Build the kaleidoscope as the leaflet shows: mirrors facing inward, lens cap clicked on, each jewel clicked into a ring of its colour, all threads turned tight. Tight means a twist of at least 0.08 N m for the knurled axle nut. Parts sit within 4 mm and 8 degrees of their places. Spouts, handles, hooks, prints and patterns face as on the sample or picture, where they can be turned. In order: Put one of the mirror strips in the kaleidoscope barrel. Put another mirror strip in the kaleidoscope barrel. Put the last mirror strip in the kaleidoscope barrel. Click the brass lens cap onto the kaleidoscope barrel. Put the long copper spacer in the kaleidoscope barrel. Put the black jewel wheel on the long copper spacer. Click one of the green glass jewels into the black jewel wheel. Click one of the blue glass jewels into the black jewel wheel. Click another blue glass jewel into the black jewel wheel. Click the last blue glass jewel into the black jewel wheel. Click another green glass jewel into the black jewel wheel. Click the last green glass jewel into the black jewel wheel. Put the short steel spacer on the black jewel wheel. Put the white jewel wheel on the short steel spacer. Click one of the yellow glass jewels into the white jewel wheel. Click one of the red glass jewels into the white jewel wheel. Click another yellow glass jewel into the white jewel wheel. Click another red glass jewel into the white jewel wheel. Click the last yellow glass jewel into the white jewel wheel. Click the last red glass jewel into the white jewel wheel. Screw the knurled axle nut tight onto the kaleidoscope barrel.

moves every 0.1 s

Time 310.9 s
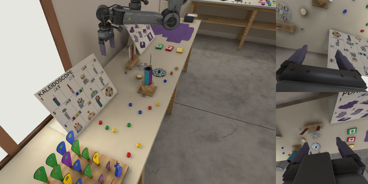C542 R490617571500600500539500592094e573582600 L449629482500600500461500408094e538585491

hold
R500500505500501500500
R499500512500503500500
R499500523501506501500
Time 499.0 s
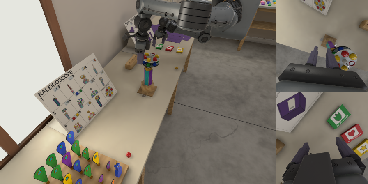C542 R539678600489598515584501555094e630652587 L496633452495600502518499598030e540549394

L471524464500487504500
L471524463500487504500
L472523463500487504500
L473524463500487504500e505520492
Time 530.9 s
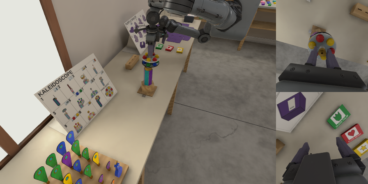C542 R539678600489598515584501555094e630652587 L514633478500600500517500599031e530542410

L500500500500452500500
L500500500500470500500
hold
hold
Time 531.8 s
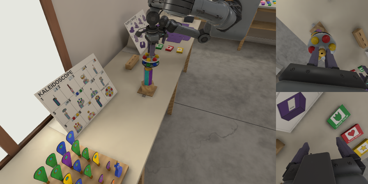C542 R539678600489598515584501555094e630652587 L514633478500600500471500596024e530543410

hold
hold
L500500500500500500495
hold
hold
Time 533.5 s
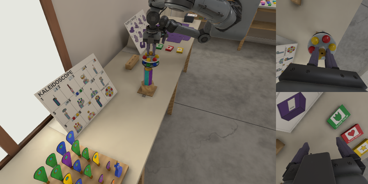C542 R539678600489598515584501555094e630652587 L514633478500600500597500477024e531538411

L500500500500552500500
L500500500500551500500e501495502
L500500499500551500500
L500500499500548500510
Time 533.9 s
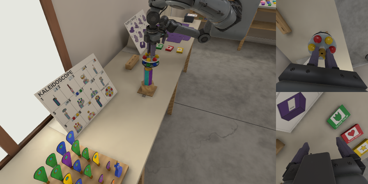C542 R539678600489598515584501555094e630652587 L514633478500600500553500415024e531537412

L500500499500530500507
hold
hold
hold
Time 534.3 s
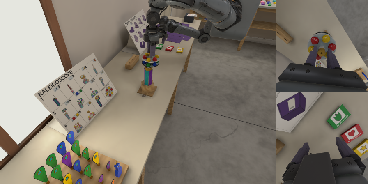C542 R539678600489598515584501555094e630652587 L514633478500600500529500404031e532537412

hold
L500500501500496500500
L500500501500478500500e500499502
L500500500500459500500
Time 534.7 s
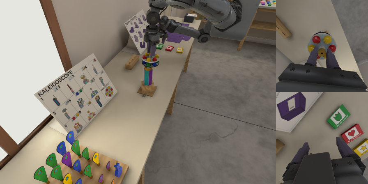C542 R539678600489598515584501555094e630652587 L514633478500600500542500409031e531536412

L500500500500451500500
L500500500500449500500e499503500
L500500500500449500500
L500500500500449500500
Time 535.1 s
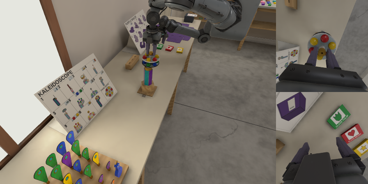C542 R539678600489598515584501555094e630653587 L514633478500600500596500473031e531538411

L500500500500449500500e499503499
L500500500500448500500
L500500500500449500500
L500500500500449500500e499503499
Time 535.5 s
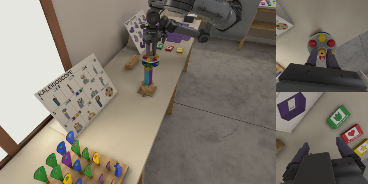C542 R539678600489598515584501555094e630652587 L514633478500600500587500549031e530540411

L500500500500449500500
L500500500500449500500
L500500500500449500500e499503501
L500500500500449500500
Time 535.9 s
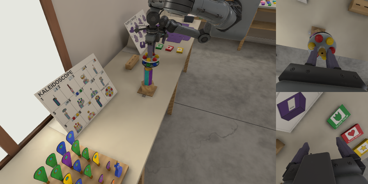C542 R539678600489598515584501555094e630652587 L514633478500600500527500596031e530542410

L500500500500448500500e500501499
L500500500500448500500
L500500500500449500500
L500500500500449500500
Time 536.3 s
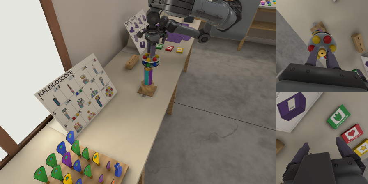C542 R539678600489598515584501555094e630652587 L514633478500600500450500587031e530543410

L500500500500449500500e500501499
L499500500500449500500
L499500500500449500500
L500500500500449500500e499502500
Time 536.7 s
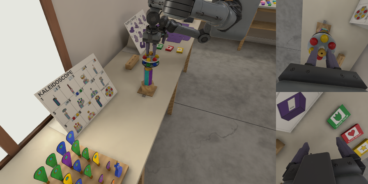C542 R539678600489598515584501555094e630652587 L513633478500600500404500526031e529545409

L501500500500449500500
L500500500500449500500
L500500500500449499500e500501501
L500500500500449499500e502492503
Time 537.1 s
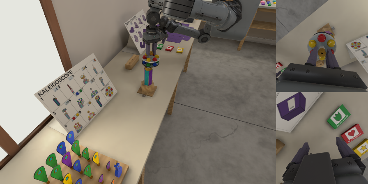C542 R539678600489598515584501555094e630652587 L514633478500600500413500451031e529545409

L500500500500448500500
L500500500500452500500e500498501
L500500500500471500500
L500500500500490500500
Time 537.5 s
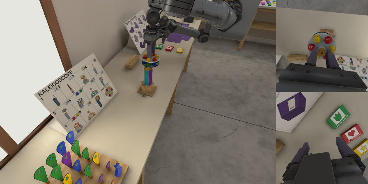C542 R539678600489598515584501555094e630652587 L514633478500600500451500413031e529543410

L500500500
L500500500500500500489
hold
hold
hold
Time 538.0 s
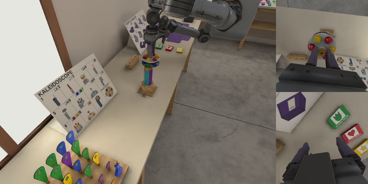C542 R539678600489598515584501555094e630652587 L514633478500600500453500412024e529544410

hold
hold
L500500500500500500495
hold
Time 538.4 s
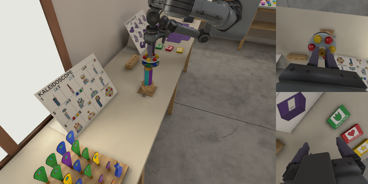C542 R539678600489598515584501555094e630652587 L514633478500600500453500412024e529544410

hold
L500500499500522500500
L500500499500543500500
L500500500500550500500e501496501
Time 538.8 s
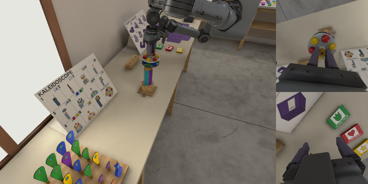C542 R539678600489598515584501555094e630652587 L514633478500600500421500439024e529544410

L500500500500550500500
L500500500500550500500
L500500500500551500500e501496502
L500500500500551500500
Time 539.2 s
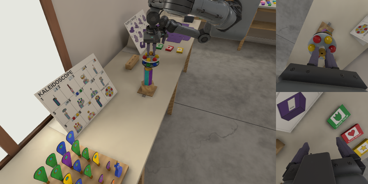C542 R539678600489598515584501555094e630652587 L514633478500600500401500512024e530542410

L500500499500550500500
L500500499500550500500e502494501
L500500500500551500500
L500500500500551500500
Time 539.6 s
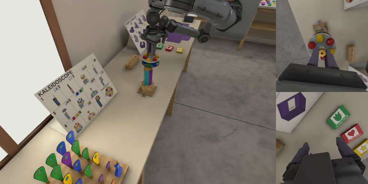C542 R539678600489598515584501555094e630652587 L514633478500600500437500578024e530540411

L500500500500550500500
L500500500500550500500e501495502
L500500499500551500500
L500500499500551500500
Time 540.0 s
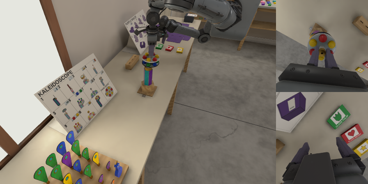C542 R539678600489598515584501555094e630652587 L514633478500600500500500600024e531539411

L500500500500550500500e502494501
L500500500500550500500
L500500499500551500500
L500500499500551500500
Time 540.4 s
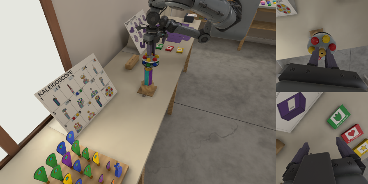C542 R539678600489598515584501555094e630652587 L514633478500600500576500565024e531537412

L500500500500550500500e499503499
L500500500500550500500
L500500500500551500500
L500500499500551500500
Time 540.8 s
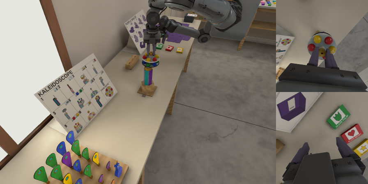C542 R539678600489598515584501555094e630652587 L514633478500600500600500493024e531538412

L500500499500550500500
L500500500500545500500e501495502
L500500500500540500500
L500500500500534500500
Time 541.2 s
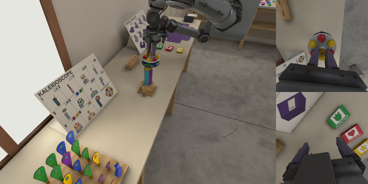C542 R539678600489598515584501555094e630652587 L514633478500600500575500434024e531537412

L499500500500529500500
L499500500500524500500e498507498
L500500500500520500500
L500500500500517500500
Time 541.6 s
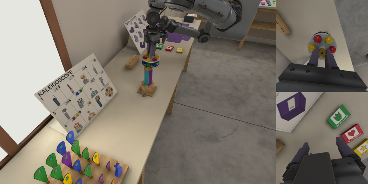C542 R539678600489598515584501555094e630652587 L514633478500600500548500412024e531538411

L500500500500513500500
L500500500500507500500
hold
hold
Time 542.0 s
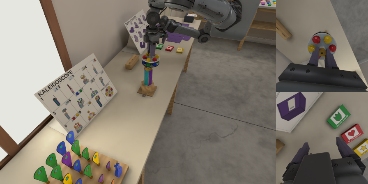C542 R539678600489598515584501555094e630652587 L514633478500600500540500408023e531538411

L500500500500507500500
L500500500500514500510
L500500500500510500508
hold
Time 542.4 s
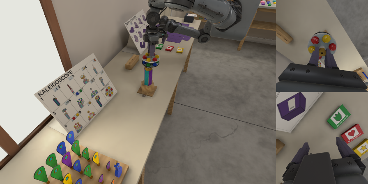C542 R539678600489598515584501555094e630652587 L514633478500600500528500404023e531538411

hold
hold
hold
L500500500500497500500
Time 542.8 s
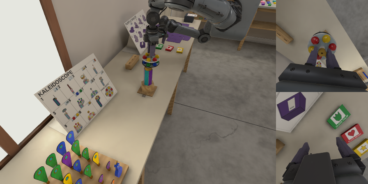C542 R539678600489598515584501555094e630652587 L514633478500600500528500404031e531538411

L500500500500478500500
L500500500500459500500
L500500500500451500500e500502499
L500500500500453500500
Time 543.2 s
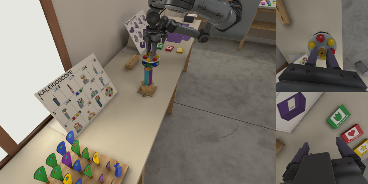C542 R539678600489598515584501555094e630653587 L514633478500600500577500437031e531539411

L500500500500470500500
hold
hold
L500499500500500500488
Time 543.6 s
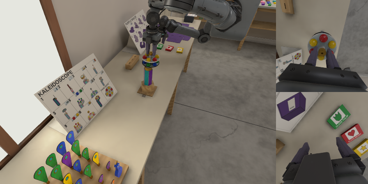C542 R539678600489598515584501555094e630653587 L514633478500600500587500451031e530540411

hold
L500500500
hold
hold
L500500500500504500500
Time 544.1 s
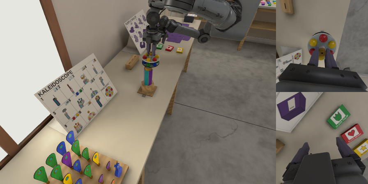C542 R539678600489598515584501555094e630653587 L514633478500600500587500451023e531540411

L500500500500507500500
L500500500500505500500
hold
hold
L500500500500501500517
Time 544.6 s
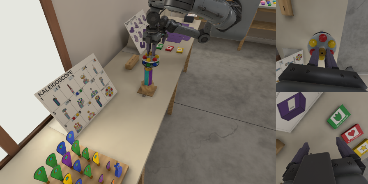C542 R539678600489598515584501555094e630653587 L514633478500600500584500446023e531540411

hold
hold
hold
hold
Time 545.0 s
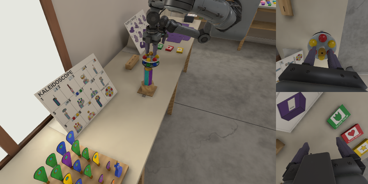C542 R539678600489598515584501555094e630653587 L514633478500600500584500446040e531540411

hold
L500497500
L500490500
L500480500
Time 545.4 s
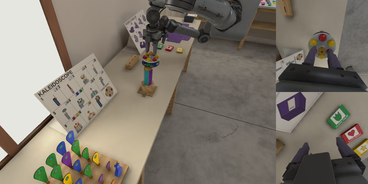C542 R539678600489598515584501555094e630653587 L514631478500600500584500446040e531539410

L499470500e508486498
L499464500e510483498
L500463500e511482499
L501468500e513480501
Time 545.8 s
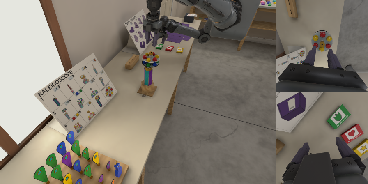C542 R539678600489598515584501555094e630652587 L514614478500600500584500446040e535533409

L500477501e511482502
L500486500
hold
hold
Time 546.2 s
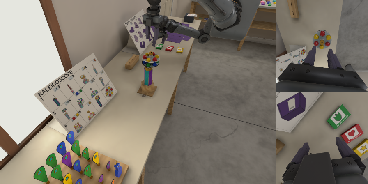C542 R539678600489598515584501555094e630653587 L514609478500600500584500446040e539528410

hold
hold
hold
hold
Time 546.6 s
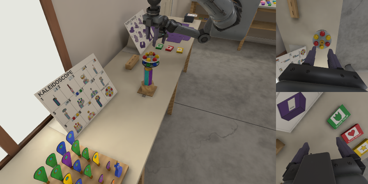C542 R539678600489598515584501555094e630652587 L514609478500600500584500446040e539528410

hold
hold
hold
hold
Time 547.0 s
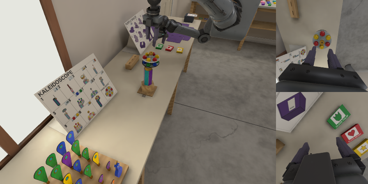C542 R539678600489598515584501555094e630652587 L514609478500600500584500446040e538528410

done
